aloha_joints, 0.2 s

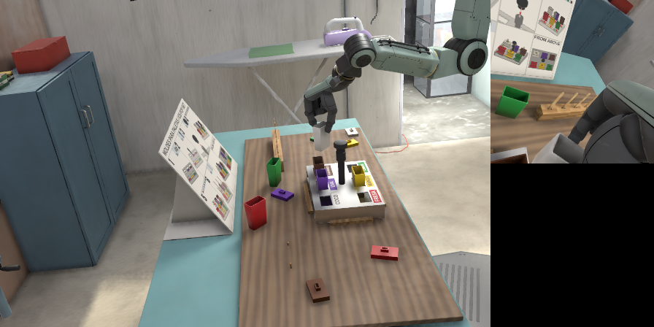R joints -42 1 109 -33 -91 58, 482 225 183, 0 0 -100, 93 -37 0, 13, tips 19 33 148, 21 76 150, 9 54 76, -13 52 68. Torso joints 827. Base. Camera 102 1487 724, 41 -80 -44, -91 -40 -12
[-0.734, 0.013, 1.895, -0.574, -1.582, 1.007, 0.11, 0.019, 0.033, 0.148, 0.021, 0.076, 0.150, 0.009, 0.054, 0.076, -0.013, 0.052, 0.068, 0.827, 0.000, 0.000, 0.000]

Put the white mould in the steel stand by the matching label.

[-0.803, 0.037, 1.921, -0.538, -1.587, 0.910, 0.00, 0.021, 0.047, 0.144, 0.023, 0.063, 0.146, 0.009, 0.054, 0.076, -0.013, 0.052, 0.068, 0.827, 0.000, 0.000, 0.000]
